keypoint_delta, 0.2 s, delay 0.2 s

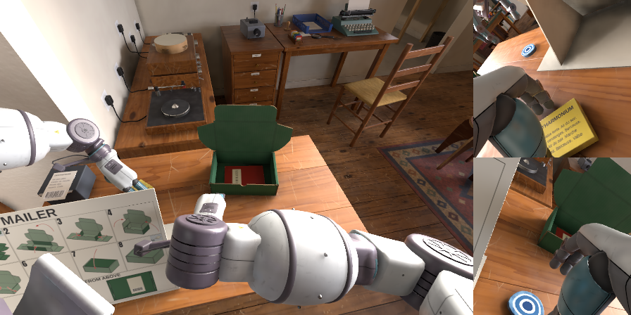R -67 541 227, 0 100 2, 10 -2 99, 83, tips 21 6 154, 30 109 155, 6 109 155. L -356 638 397, 7 99 9, -85 1 52, 94, tips 21 -1 153, 30 -115 155, 6 -115 154. Base. Head 29 49. Camera 1438, 0 75 66, 100 0 0

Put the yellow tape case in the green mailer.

R500500501500500495500500504t500501500i500500500m500500500 L499500500518500490485499510t500489500i500510500m500511500 B500500500 E499499
